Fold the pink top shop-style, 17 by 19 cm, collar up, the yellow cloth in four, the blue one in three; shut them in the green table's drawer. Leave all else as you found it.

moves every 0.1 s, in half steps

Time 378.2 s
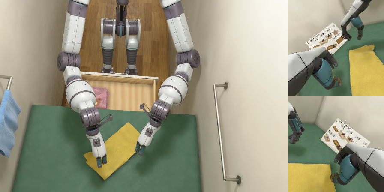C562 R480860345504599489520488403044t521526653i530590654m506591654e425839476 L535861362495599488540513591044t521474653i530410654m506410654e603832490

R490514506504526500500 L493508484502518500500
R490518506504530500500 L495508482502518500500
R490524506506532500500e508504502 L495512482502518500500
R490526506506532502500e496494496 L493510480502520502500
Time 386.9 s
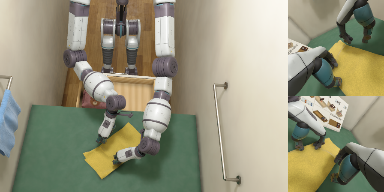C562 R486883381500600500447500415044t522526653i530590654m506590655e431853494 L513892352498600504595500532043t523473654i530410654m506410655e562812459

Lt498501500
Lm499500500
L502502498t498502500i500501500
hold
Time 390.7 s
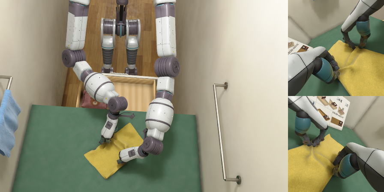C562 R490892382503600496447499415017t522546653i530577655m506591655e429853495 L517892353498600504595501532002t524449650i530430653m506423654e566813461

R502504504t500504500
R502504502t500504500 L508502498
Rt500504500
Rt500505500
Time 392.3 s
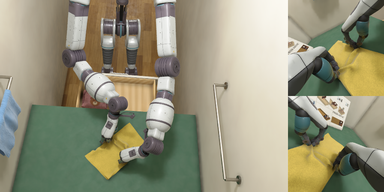C562 R490892382503600497447499415000t520561650i529572654m506580652e429853495 L518892353498600504595500532000t524449651i531430654m506427654e566813461

hold
R500496500t504514494i500487495
R500484500t503497499i501497498m500501501
R498478498500504498500t502482502i501508500m500502502
R494480496498512496500t501475503i500512501m500503502
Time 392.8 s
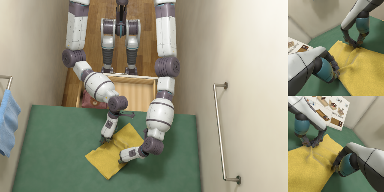C562 R490889382504600497446500416001t521555650i530572653m506581653e429853494 L518892353498600504595500532000t524449651i531430654m506428654e566813461

R492486494496516494500t500478503i500511502m500502502
R488488492494516494500t500487501m500501501
R484492487496516496500
R482496487496514496500
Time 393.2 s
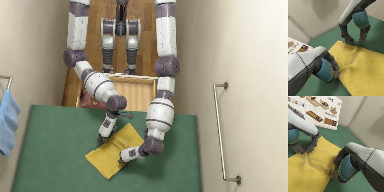C562 R488886381508599493437499422029t521534653i530583655m506583655e431854495 L518892353498600504595500532000t524449651i531430654m506428654e566813461

R488500490498508498500e496498496
Re494496496
R500500498500502500500
hold
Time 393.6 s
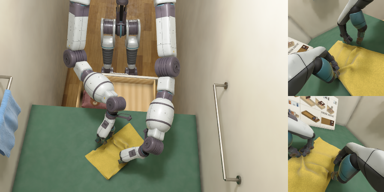C562 R486886379509599491433500426030t521533653i530583655m506583655e431853494 L518892352498600504595500532000t524449651i531430654m506428654e566813461

R500502500
Rt500499500i500502500
Rt500490502i499512502m500492496
Rt500474503i496527503m501475474
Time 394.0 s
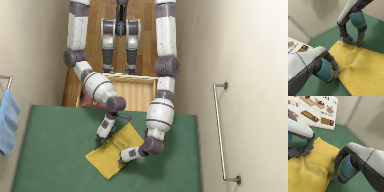C562 R486886379509599492433500426036t521528654i529591656m505578652e431853494 L518892352498600504595500532000t524449651i531430654m506428654e566813461

Rt500465501i494539499m502472453
Rt500467498i493529497m504483449
Rt500476496i495519495m502494469
Rm500500485
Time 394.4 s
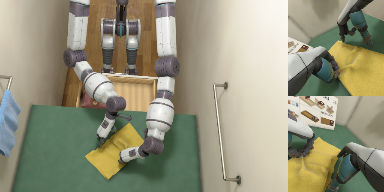C562 R486886379509599492433500426081t521489653i522627654m509554597e431853494 L518892353498600504595500532000t524449651i531430654m506428654e566813461

Rm500500494
hold
Rt500504501i500497501
R502502498t500508502i500493502
Rt500511501i500490502
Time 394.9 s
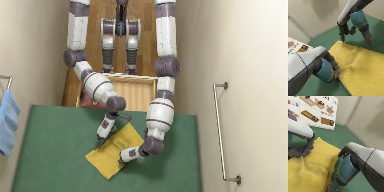C562 R486886379509599492433500426080t522490653i521626654m509554593e431853494 L518892353498600504595500532000t524449651i531430654m506428654e566813461

R502502498500498500500t500511501i500490501
R502504496t500511500i500490500
Rt500510500i500490500
R502502498500500502500t500510500i500490500
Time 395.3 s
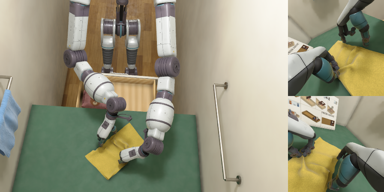C562 R487887378509599492433500426059t522504654i522612655m509554593e431853494 L518892353498600504595500532000t524449651i531430654m506428654e566813461

R502502498t500510500i500490500
R502504498t500510500i500490500
R502504498t500509500i500490500
Rt500508500i500490500
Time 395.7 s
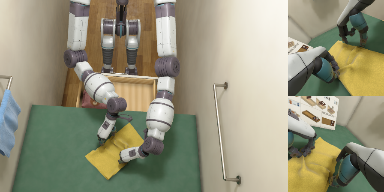C562 R487887378508599491433499426043t522515654i522601655m509554593e432853494 L518892353498600504595500532000t524449651i531430654m506428654e566813461

R502502498500498500500t500508500i500495500
R502502496t500502500i500496500
Rt500503500
R502502498502500502500t500501499i500496499
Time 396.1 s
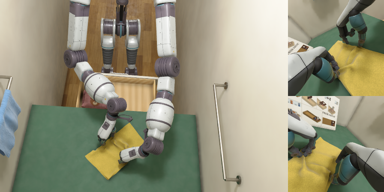C562 R487887377508599492434499425032t522522654i522594655m509554593e432853493 L518892353498600504595500532000t524449651i531430654m506428654e566813461

R502504498t500505499i501493499m500500497
R502504498t500501500i500500499m500500501
R502506498i500502500m500500501
R502508498
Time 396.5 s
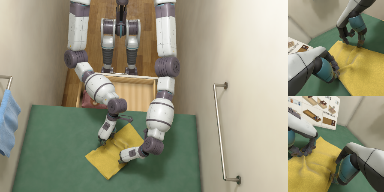C562 R487888377507599492434499425027t522525653i522590654m509554592e432853493 L518892353498600504595500532000t524449651i531430654m506428654e566813461

R500508498
R500508500
R500506500
R502508500
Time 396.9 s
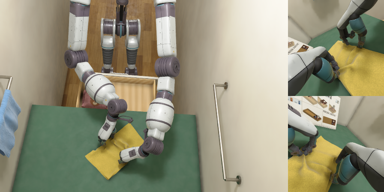C562 R487890377507599492434499425029t521524653i522592654m509554593e433853493 L518892353498600504595500532000t524449651i531430654m506428654e566813461

R502508498
R502508498
R500506498
R500506500
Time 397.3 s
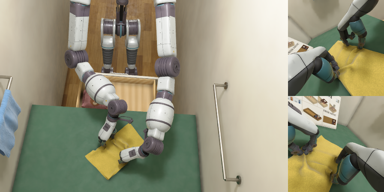C562 R488891377507599492434499425029t521524653i522592654m509554593e433853493 L518892353498600504595500532000t524449651i531430654m506428654e566813461

hold
hold
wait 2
R500504500
hold
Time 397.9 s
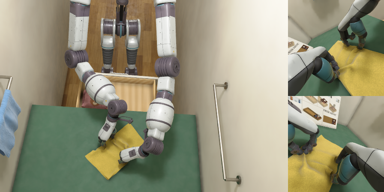C562 R487892377507599492434499425029t521524653i522592654m509554593e433853494 L518892353498600504595500532000t524449651i531430654m506428654e566813461

R500506498
R500506498
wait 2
Rt500503500
Rt500506500i500496501
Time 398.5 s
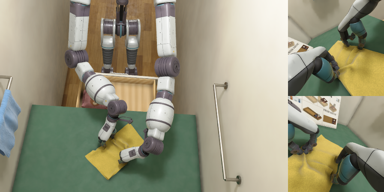C562 R488892377507599493434499425029t521524654i522592654m509554593e433853494 L518892353498600504595500532000t524449651i531430654m506428654e566813461

hold
Rt500506500i500495500
Rt500501500i500494500
Rt500501499i501493499
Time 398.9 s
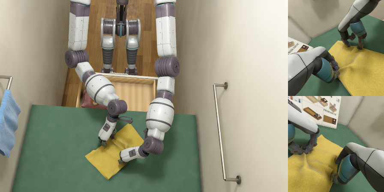C562 R488892377508599493434500425025t521525654i522586655m509554593e433853494 L518892353498600504595500532000t524449651i531430654m506428654e566813461

Ri501494500
Ri501494500
Ri500495500
Rt500501500i500493500
Ri501493499
Rt500501500i500497499
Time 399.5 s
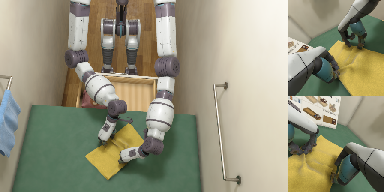C562 R487892377507599492434499425022t521525653i523580656m509554593e433853494 L518892353498600504595500532000t524449651i531430654m506428654e566813461

Rt501512499i502488497m500500498
Rt501521496i503481494m500499496
Rt502528493i504475491
Rt502522494i503481493m500500496
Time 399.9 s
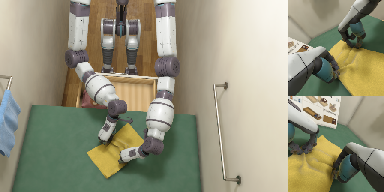C562 R487892377507599492434499425001t522538651i525565651m509554590e433853494 L518892353498600504595500532000t524449651i531430654m506428654e566813461

Rm500500496
Rt501514496i502489496m500500496
Rt501515495i502487495m500500496
Rt502516495i503486494m500500496
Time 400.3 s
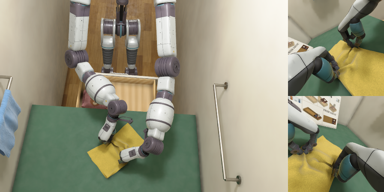C562 R488892377507599492434499425000t522543650i526560651m509554585e433853494 L518892353498600504595500532000t524449651i531430654m506428654e566813461

R500504500t502517495i503485494m500500496
Rt501518495i502485494m500500497
Ri500485494m500501497
Rt504518494i503484493
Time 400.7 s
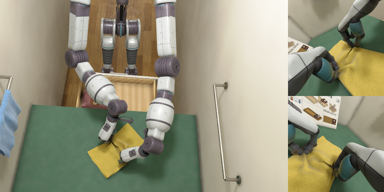C562 R488892377507599492434499425000t520545651i526558651m509554581e433853494 L518892353498600504595500532000t524449651i531430654m506428654e566813461

Rt504519494i503483493m500502498
Rt504520493
Rt504521493i503483492
Rt504522493i503483492
hold
